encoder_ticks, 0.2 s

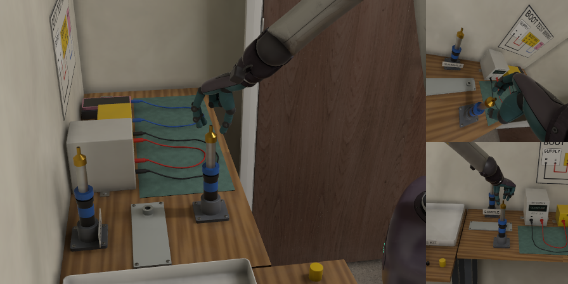R joints 31 29 9 105 61 13 -77, 578 -159 241, 9 3 -100, 99 -7 9, 39, tips 15 19 124, 25 72 126, 6 72 126, -10 41 57, -22 41 52. Torso joints 762. Camera 114 806 779, 38 -79 -48, -90 -44 1
2404,2383,2150,3246,2744,2192,1172,39,15,19,124,25,72,126,6,72,126,-10,41,57,-22,41,52,762

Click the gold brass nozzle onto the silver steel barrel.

2606,2301,2316,3356,2992,2234,894,52,15,13,124,24,80,126,6,79,126,-10,40,61,-22,40,56,763
